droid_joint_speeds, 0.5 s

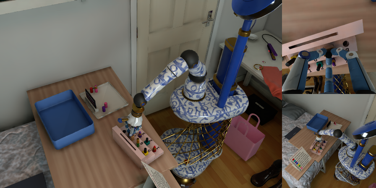R joints -46 36 -31 99 23 39 121, 554 200 116, 22 3 -97, -41 -90 -12, 14, tips 0 -16 145, 12 7 145, -13 7 145. Torso joints 522. Base. Camera 796 1110 1326, -22 -69 -69, -95 30 2

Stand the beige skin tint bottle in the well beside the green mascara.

[0.00, 0.00, 0.00, 0.00, 0.00, 0.00, 0.00, 0.84, 0.000, -0.026, 0.009, 0.030, 0.019, 0.011, -0.029, 0.017, 0.015, 0.000, 0.000, 0.000, 0.000]
